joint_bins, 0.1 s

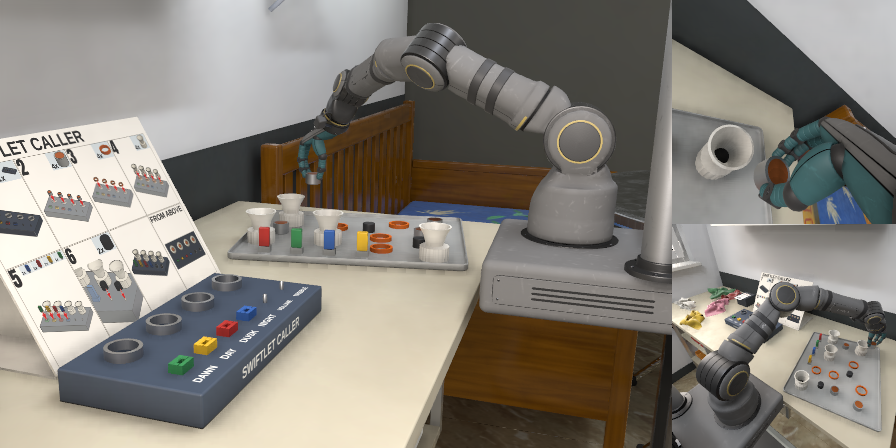R joints -3 59 -56 71 68 40 -34, 599 -288 113, 0 0 -100, 86 -51 0, 27, tips 13 18 104, 20 57 106, 5 58 105. Torso joints 531. Base. Camera 67 1196 395, 30 -92 -24, -95 -31 1

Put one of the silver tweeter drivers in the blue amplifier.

129 128 128 127 128 128 128 39 128 128 128 128 128 128 128 128 128 128 127 144 128
